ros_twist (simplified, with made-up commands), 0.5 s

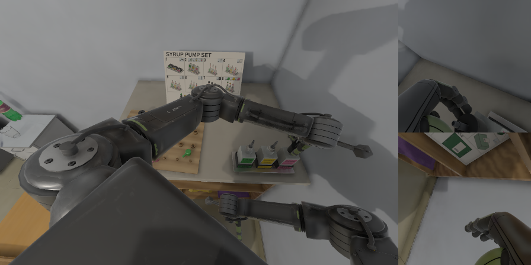R 241 -77 686, -36 -56 -75, 91 -4 -41, 96, tips 15 -12 123, 21 106 124, 4 106 125, -13 107 122, -28 104 102. L 530 -71 940, -1 -2 -100, -100 -9 1, 43, tips 15 -18 124, 24 -75 125, 7 -76 125, -10 -40 66, -21 -39 60. Base. Head 37 53. Camera 82 44 1418, 47 36 -80, 61 -79 0

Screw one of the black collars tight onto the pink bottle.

right_twist: {linear: {x: 0.000, y: 0.000, z: 0.000}, angular: {x: 0.00, y: 0.00, z: 0.00}}
right_gripper: {position: 0.096}
right_thumb: {thumb_x: 0.000, thumb_y: 0.000, thumb_z: 0.000}
right_index: {index_x: 0.000, index_y: 0.000, index_z: 0.000}
right_middle: {middle_x: 0.000, middle_y: 0.000, middle_z: 0.000}
right_ring: {ring_x: 0.000, ring_y: 0.000, ring_z: 0.000}
right_little: {little_x: 0.000, little_y: 0.000, little_z: 0.000}
left_twist: {linear: {x: 0.002, y: 0.000, z: -0.001}, angular: {x: 0.01, y: -0.01, z: 0.14}}
left_gripper: {position: 0.043}
left_thumb: {thumb_x: 0.000, thumb_y: 0.000, thumb_z: 0.000}
left_index: {index_x: 0.000, index_y: 0.000, index_z: 0.000}
left_middle: {middle_x: 0.000, middle_y: 0.000, middle_z: 0.000}
left_ring: {ring_x: 0.000, ring_y: 0.000, ring_z: 0.000}
left_little: {little_x: 0.000, little_y: 0.000, little_z: 0.000}
cmd_vel: {linear: {x: 0.000, y: 0.000}, angular: {z: 0.000}}
head: {pan: 0.00, tilt: 0.00}
